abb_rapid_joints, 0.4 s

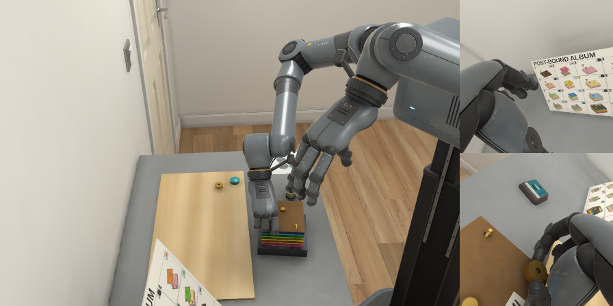R joints 7 69 -38 119 68 -41 -18, 454 -231 936, -2 0 -100, 57 82 -2, 9, tips 16 28 107, 25 62 108, 6 44 70, -13 41 62. L joints 98 57 -64 86 -102 85 -129, 604 61 1366, 0 0 -100, -100 0 0, 96, tips 17 13 122, 29 -106 123, 6 -107 125, -18 -107 121. Torso joints 817. Base. Camera 1103 476 1858, -49 -66 -58, -79 61 -3
T_ROB_R: MoveAbsJ [7.1,69.3,-37.9,118.7,68.2,-40.7,-18.0], vmax, fine, tool0;
T_ROB_R: g_MoveTo 8.7;
T_ROB_R: Set_thumb [15.7,27.8,107.4];
T_ROB_R: Set_index [25.3,62.0,108.5];
T_ROB_R: Set_middle [5.6,43.9,70.1];
T_ROB_R: Set_ring [-13.2,40.6,62.1];
T_ROB_L: MoveAbsJ [98.4,57.0,-64.3,86.0,-102.4,84.7,-129.3], vmax, fine, tool0;
T_ROB_L: g_MoveTo 96.0;
T_ROB_L: Set_thumb [16.9,12.6,122.0];
T_ROB_L: Set_index [29.1,-106.0,123.5];
T_ROB_L: Set_middle [5.6,-106.9,124.6];
T_ROB_L: Set_ring [-18.0,-107.0,121.0];
Set_torso [817.1];
Set_base [0.0,0.0,0.0];

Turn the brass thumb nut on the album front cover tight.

T_ROB_R: MoveAbsJ [-10.8,47.6,-28.6,123.3,13.3,-55.0,36.9], vmax, fine, tool0;
T_ROB_R: g_MoveTo 0.0;
T_ROB_R: Set_thumb [17.9,35.5,104.3];
T_ROB_R: Set_index [24.4,53.2,104.5];
T_ROB_R: Set_middle [5.6,43.9,65.8];
T_ROB_R: Set_ring [-13.2,41.1,58.4];
T_ROB_L: MoveAbsJ [98.2,57.3,-64.3,86.2,-102.4,84.5,-129.3], vmax, fine, tool0;
Set_torso [818.8];
